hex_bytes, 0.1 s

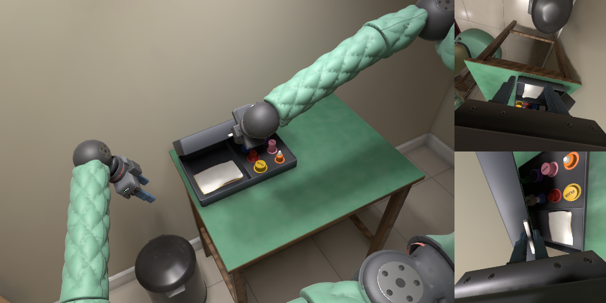R -30 752 769, -28 75 60, 31 66 -68, 15. L -304 816 622, 39 90 18, -42 0 91, 59. Camera 959, -7 73 68, 100 9 0

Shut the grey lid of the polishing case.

7FB88D8098618007FDDDF800800800800800800772
